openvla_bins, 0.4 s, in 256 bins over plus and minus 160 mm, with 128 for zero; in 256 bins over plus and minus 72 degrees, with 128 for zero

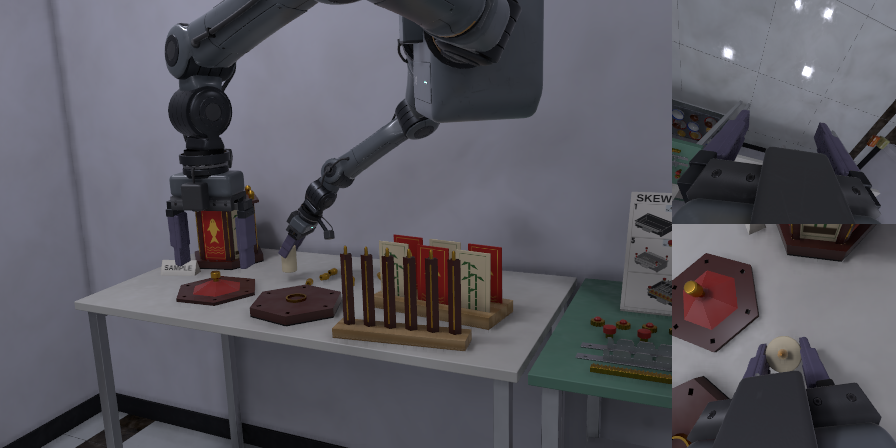R -140 77 2085, -48 77 43, 42 -23 88, 43. L -175 48 1022, 5 97 23, -94 -2 33, 94. Base. Camera 628, -5 -97 -23

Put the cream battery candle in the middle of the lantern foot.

136 125 53 126 101 121 94 128 128 128 128 128 128 255 128 128 128
